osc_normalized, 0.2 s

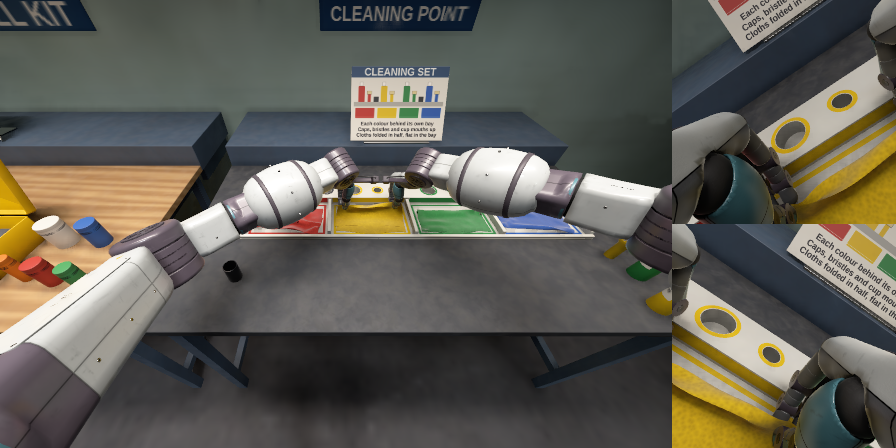R 869 -217 53, -2 0 -100, 100 -1 -2, 0, tips 22 53 150, 30 70 154, 6 69 152. L 869 -33 52, -2 0 -100, -100 0 2, 0, tips 23 -51 151, 31 -69 154, 6 -67 153. Base. Head 0 46. Camera 202 0 633, 70 0 -72, 0 -100 0

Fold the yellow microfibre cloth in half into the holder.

[-0.036, 0.001, 0.135, 0.001, -0.020, 0.000, 0.99, 0.000, 0.000, 0.000, 0.000, 0.000, 0.000, 0.000, 0.000, 0.000, -0.033, -0.001, 0.136, -0.003, -0.027, 0.000, 1.00, 0.000, 0.000, 0.000, 0.000, 0.000, 0.000, 0.000, 0.000, 0.000, 0.000, 0.000, 0.000, 0.000, 0.000]
